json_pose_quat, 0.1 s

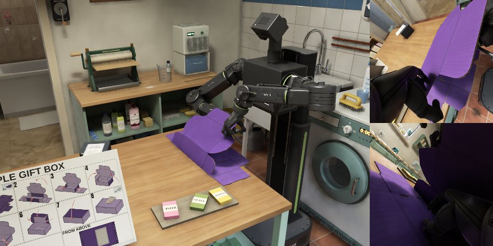R 431 35 19, 50 29 -82, 71 41 58, 21, tips 13 25 101, 18 58 105, 3 59 105, -10 59 102, -23 61 92. L 381 146 135, -26 17 -95, -81 50 31, 25, tips 14 -13 91, 13 -66 92, 5 -37 62, -8 -34 56, -18 -33 50. Base. Camera 1181 1144 765, -44 -80 -41, -87 49 -3
{"right": {"position": [0.431, 0.035, 0.019], "rotation": [0.150, 0.475, 0.827, 0.262], "gripper": 0.021, "thumb": [0.013, 0.025, 0.101], "index": [0.018, 0.058, 0.105], "middle": [0.003, 0.059, 0.105], "ring": [-0.010, 0.059, 0.102], "little": [-0.023, 0.061, 0.092]}, "left": {"position": [0.381, 0.146, 0.135], "rotation": [0.074, 0.483, -0.862, -0.137], "gripper": 0.025, "thumb": [0.014, -0.013, 0.091], "index": [0.013, -0.066, 0.092], "middle": [0.005, -0.037, 0.062], "ring": [-0.008, -0.034, 0.056], "little": [-0.018, -0.033, 0.050]}, "base": [0.000, 0.000, 0.000]}

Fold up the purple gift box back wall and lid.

{"right": {"position": [0.431, 0.036, 0.012], "rotation": [0.150, 0.476, 0.826, 0.261], "gripper": 0.044, "thumb": [0.016, 0.002, 0.103], "index": [0.018, 0.059, 0.105], "middle": [0.003, 0.060, 0.105]}, "left": {"position": [0.367, 0.147, 0.122], "rotation": [0.079, 0.471, -0.866, -0.147], "gripper": 0.026, "index": [0.012, -0.067, 0.092], "middle": [0.005, -0.037, 0.063], "ring": [-0.008, -0.034, 0.055], "little": [-0.018, -0.033, 0.049]}}
